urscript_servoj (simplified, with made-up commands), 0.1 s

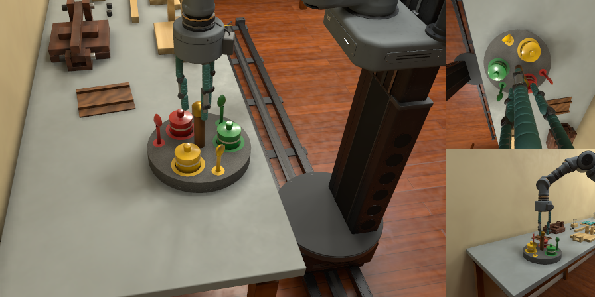R joints -6 -29 38 86 -18 66 -115, 560 253 1034, 0 0 -100, 74 67 0, 48. Torso joints 849. Base. Camera 677 1046 1647, -16 -72 -68, -98 19 3
servoj([-0.1020, -0.5015, 0.6650, 1.5001, -0.3128, 1.1453, -2.0149])
rq_move(160)
set_torso([0.849])
set_base([0.000, 0.000, 0.0000])

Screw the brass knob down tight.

servoj([-0.0980, -0.5034, 0.6643, 1.5058, -0.3103, 1.1382, -2.0147])
